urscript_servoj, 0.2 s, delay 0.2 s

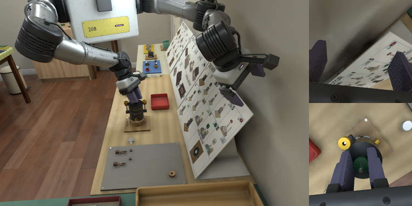R joints 88 6 -127 126 39 -64 -80, 314 37 947, 29 24 -93, 64 -77 0, 23. L joints 83 18 -82 56 46 -107 -139, 702 253 1131, 11 60 -79, 21 -79 -57, 94. Torso joints 526. Base. Camera 1088 -167 1415, -79 30 -53, 38 92 -5
servoj([1.5304, 0.0979, -2.2140, 2.1998, 0.6839, -1.1112, -1.4046]) # right
rq_move(193) # right
servoj([1.4515, 0.3139, -1.4260, 0.9704, 0.8041, -1.8678, -2.4181]) # left
rq_move(0) # left
set_torso([0.526])
set_base([0.000, 0.000, 0.0000])

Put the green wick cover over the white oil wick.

rq_move(152) # right
set_base([0.000, 0.000, -0.0001])
